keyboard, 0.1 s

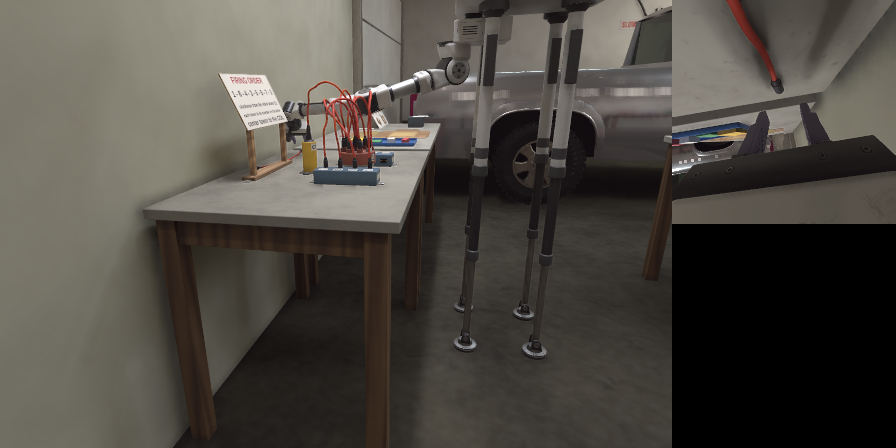R -180 244 2069, 10 66 74, -99 0 14, 44. Base. Camera 1102, -1 31 95, 100 3 0

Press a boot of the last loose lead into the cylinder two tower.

> d1 f3 x16
